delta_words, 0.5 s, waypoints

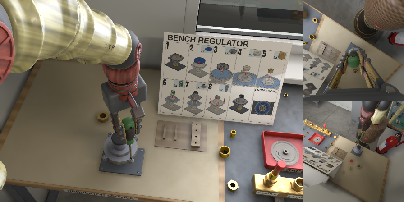R -55 694 442, 2 100 -4, -89 0 -45, 30. Camera 950, 0 79 61, 100 -1 0

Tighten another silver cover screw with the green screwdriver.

R down 3 near 1 ccw 69 tipright 1 close 9
